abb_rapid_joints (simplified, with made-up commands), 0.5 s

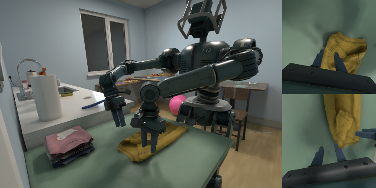R joints 85 29 -94 66 105 -70 33, 576 -125 912, 0 34 -94, -1 94 34, 34. L joints 87 10 -104 56 -82 74 46, 576 52 877, 0 -6 -100, 1 -100 6, 34. Torso joints 403. Base. Camera 897 369 1182, -66 -71 -23, -72 69 -5
T_ROB_R: MoveAbsJ [84.6,29.0,-94.1,66.4,105.2,-70.4,32.9], v10, fine, tool0;
T_ROB_R: g_MoveTo 34.5;
T_ROB_L: MoveAbsJ [86.7,9.5,-103.9,55.8,-82.0,73.6,46.2], v10, fine, tool0;
T_ROB_L: g_MoveTo 34.4;
Set_torso [402.6];
Set_base [0.0,0.0,0.0];

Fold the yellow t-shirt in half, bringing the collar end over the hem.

T_ROB_L: MoveAbsJ [85.3,9.1,-104.3,54.8,-82.6,72.4,45.8], v30, fine, tool0;
Set_base [0.1,0.0,0.0];
